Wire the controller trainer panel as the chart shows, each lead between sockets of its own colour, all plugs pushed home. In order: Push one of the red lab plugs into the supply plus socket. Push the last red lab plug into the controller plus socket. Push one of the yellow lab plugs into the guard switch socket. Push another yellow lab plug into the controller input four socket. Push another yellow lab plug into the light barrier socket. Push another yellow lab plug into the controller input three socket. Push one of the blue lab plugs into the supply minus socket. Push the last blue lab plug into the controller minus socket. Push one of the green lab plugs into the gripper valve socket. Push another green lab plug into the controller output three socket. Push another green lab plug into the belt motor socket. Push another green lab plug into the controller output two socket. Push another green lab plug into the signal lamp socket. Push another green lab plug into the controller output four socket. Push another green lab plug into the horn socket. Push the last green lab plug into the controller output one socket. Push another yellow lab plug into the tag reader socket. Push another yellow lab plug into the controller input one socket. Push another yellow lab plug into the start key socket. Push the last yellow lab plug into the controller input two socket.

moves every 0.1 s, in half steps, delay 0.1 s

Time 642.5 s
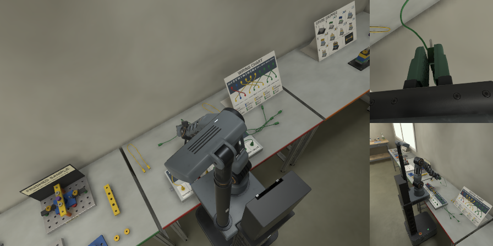C554 R463768437472567569404480480012e518670367

hold
hold
hold
hold
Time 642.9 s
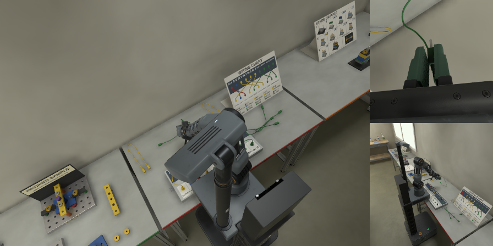C554 R463768437472567568404480480012e518670366

R498498502
hold
hold
R500500500
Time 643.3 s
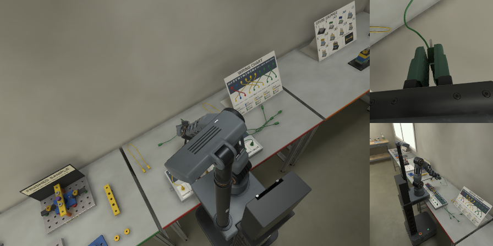C554 R463768437472567568404480480012e518670367

hold
hold
B497500500
B487500500
B473500500
